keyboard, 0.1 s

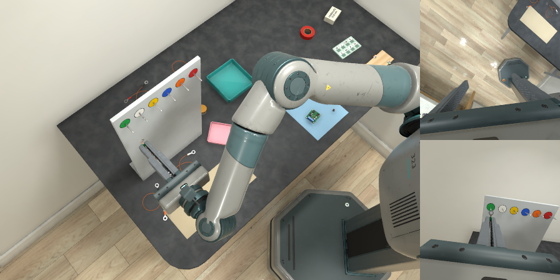R -147 861 336, -66 15 74, 75 0 67, 5. L 235 793 -152, 0 100 0, 7 0 100, 128. Base. Camera 1294, 1 92 39, 100 -1 0

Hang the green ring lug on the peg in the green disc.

R> a4 w5 x5
